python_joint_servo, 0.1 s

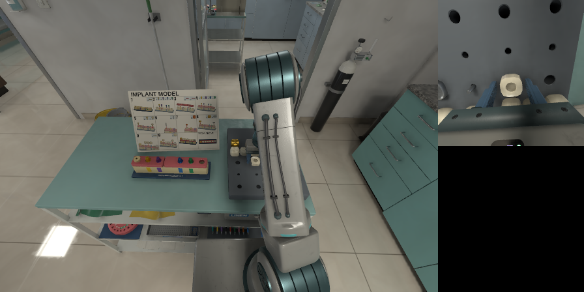R joints -15 38 -23 115 26 33 -25, 513 -27 56, -1 1 -100, 2 100 0, 56. Torso joints 587. Base. Camera 2 149 736, 66 -1 -75, -2 -100 0
arm.servo_j([-0.262, 0.656, -0.403, 2.009, 0.462, 0.577, -0.437])
arm.gripper.move(0.056)
torso.move(0.587)
base.move(0.000, 0.000, 0.000)

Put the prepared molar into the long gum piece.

arm.servo_j([-0.263, 0.657, -0.403, 2.008, 0.462, 0.578, -0.436])
arm.gripper.move(0.003)
